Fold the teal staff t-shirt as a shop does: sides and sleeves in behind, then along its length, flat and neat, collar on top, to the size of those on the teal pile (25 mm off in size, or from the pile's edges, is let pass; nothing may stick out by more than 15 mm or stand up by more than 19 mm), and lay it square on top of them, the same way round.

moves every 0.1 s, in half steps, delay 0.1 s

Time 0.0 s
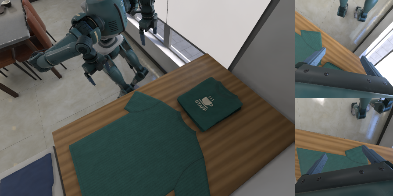C559 R426651382500600500558500581110e356623388 L496635438501600500558499582110e516588510

hold
B500499499
B499496497
B499492495
B498488492
B498485489
B497481486
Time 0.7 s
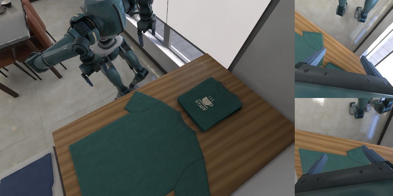C559 R422651380500600500559500581110e352623386 L493635435501600500559499581110e514588506

B497478484
B496475482
B495472480
B495469478
B495467477
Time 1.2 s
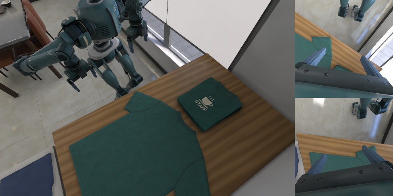C559 R405651371500600500564500577110e335623382 L479635422501600500564499577110e505588491

B494465475
B494464474
B494463473
B494462472
B493462472
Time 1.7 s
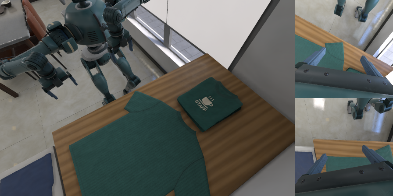C559 R378651359500600500571500570110e310623377 L457635403501600500571499570110e489588470

B493461473
B494461473
B494463473
B494464474
B494466475
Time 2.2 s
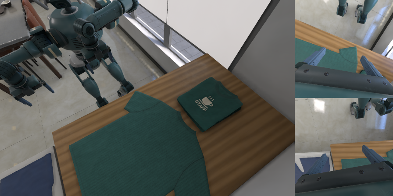C559 R347651350500600500578500563110e281623374 L431635384501600500578499563110e470588448

B495468477
B495470479
B496473481
B496475482
B497478484
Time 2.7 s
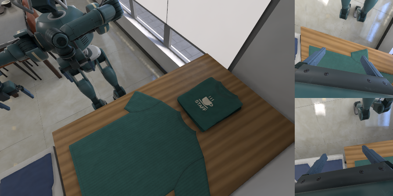C559 R322651344500600500583500556110e258623374 L408635372501600500583499556110e452588432

B497482487
B498486490
B498490492
B499493495
hold
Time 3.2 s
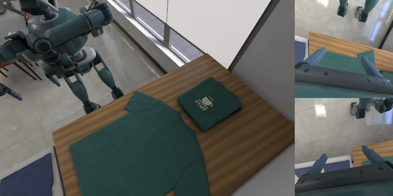C559 R307651342500600500586500552110e246623375 L395635366501600500585499552110e442588423

hold
hold
hold
hold
E501500
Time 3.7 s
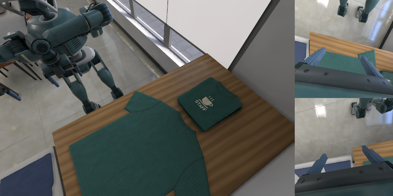C559 R307651342500600500586500552110e245623375 L394635366501600500586499552110e441588423

E514500
E541500
E572500
E592500
E591501
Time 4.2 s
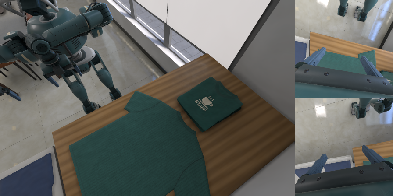C559 R306651342500600500586500551110e245623375 L394635365501600500586499552110e441588423

E568501
hold
hold
hold
hold
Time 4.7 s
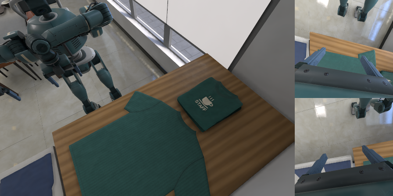C559 R307651342500600500586500551110e245623375 L394635365501600500586499552110e441588423

hold
hold
R504502498500500500494 L504502500500500500494
R527514486 L530518509
R554524472500500500491 L555536517500500500489
R568530464 L572544520
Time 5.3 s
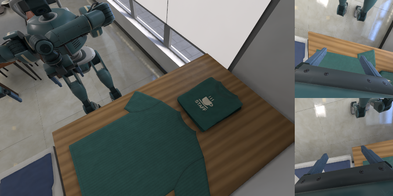C559 R310653340500600500586500552100e246621374 L398638367501600500586499552100e443588424

R568532464500500500494 L572544520500500500494
R565532467 L567542520500500500500
R567530466498500499494 L567542520500500500494e550520537
R568530464 L570542519e546520540
R567530463500500500493e562470463 L569542521500500500493e543524538
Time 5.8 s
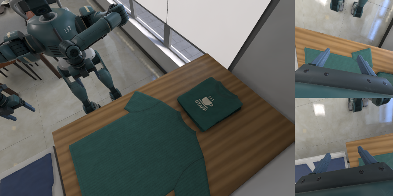C559 R329661331500600500586500552085e259611362 L417649372501600500586500552084e458595433

R567530463 L569544521e542526539
R567528466498500499494 L570542519500500500494
R567532466 L569542521
R566532465498500499494 L569542521500500500494
R566530465 L570542519
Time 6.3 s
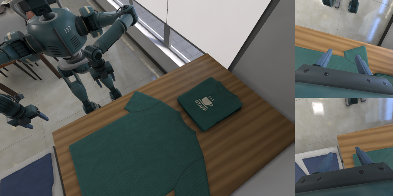C559 R347669321499600500586500551068e277606352 L435661378500600500586500552067e469602443

R566530465501500498494 L567542520500500500494
R563532466 L566544519
R561536465498500499497 L564550518500500500497e519524530
R554542465 L560558513e515522525
R544548466498500499497 L552562511500500500497
